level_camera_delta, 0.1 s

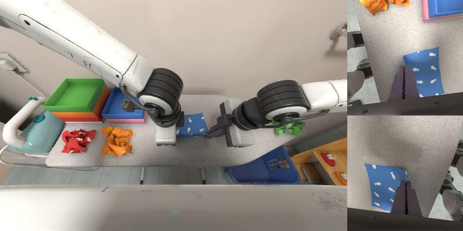R 137 408 196, -24 95 19, 0 19 -98, 2. L -16 391 191, 1 98 19, 0 -19 98, 2. Base. Head 0 55. Camera 1345, 0 82 57, 100 0 0

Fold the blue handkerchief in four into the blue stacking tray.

R501500499500500500498 L498500500500500501503 B500500500 E500500
